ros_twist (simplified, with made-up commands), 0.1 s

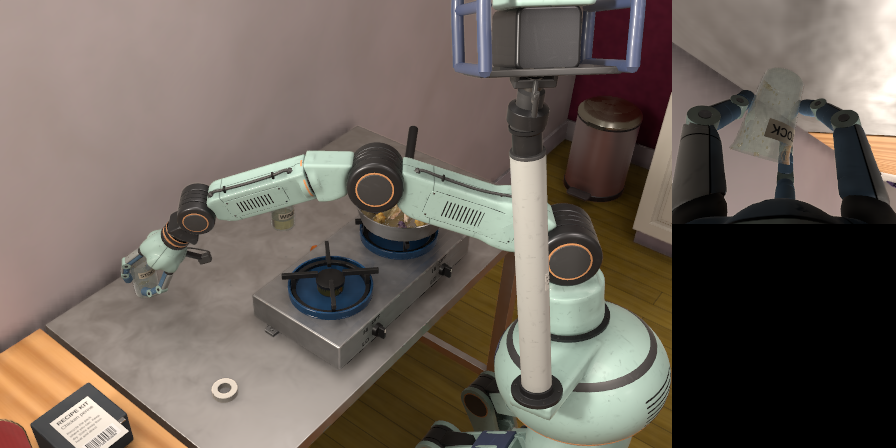R 663 465 47, 52 29 -80, -42 90 5, 48, tips 0 -45 149, 22 15 148, -19 15 148. Base. Camera -436 1124 1137, 51 -60 -62, -77 -64 -1

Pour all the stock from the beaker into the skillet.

twist: {linear: {x: 0.000, y: 0.000, z: 0.000}, angular: {x: 0.00, y: 0.00, z: 0.00}}
gripper: {position: 0.033}
thumb: {thumb_x: 0.000, thumb_y: 0.000, thumb_z: 0.000}
index: {index_x: 0.000, index_y: 0.000, index_z: 0.000}
middle: {middle_x: 0.000, middle_y: 0.000, middle_z: 0.000}
cmd_vel: {linear: {x: 0.000, y: 0.000}, angular: {z: 0.00}}
